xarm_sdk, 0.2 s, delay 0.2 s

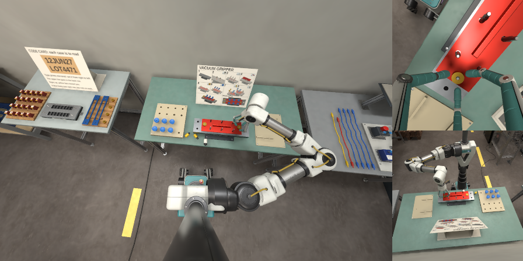R 457 -302 121, 0 0 -100, 100 2 0, 37, tips 0 -24 199, 21 13 200, -22 13 200. Base. Camera 100 -8 957, 36 1 -93, 1 -100 -1
arm.set_servo_cartesian([456.6, -302.1, 120.9, -180.0, -0.1, 91.1])
arm.set_gripper_position(179)
arm.move_thumb(0.0, -24.4, 199.3)
arm.move_index(21.5, 12.5, 199.9)
arm.move_middle(-21.7, 12.6, 199.9)
base.move(0.0, 0.0, 0.0)

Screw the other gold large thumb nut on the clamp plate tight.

arm.set_servo_cartesian([456.7, -302.1, 121.2, -180.0, -0.2, 134.7])
arm.set_gripper_position(180)
arm.move_thumb(0.0, -25.2, 199.1)
arm.move_index(21.1, 12.9, 199.5)
arm.move_middle(-21.3, 12.5, 199.8)
base.move(-0.1, 0.0, 0.0)
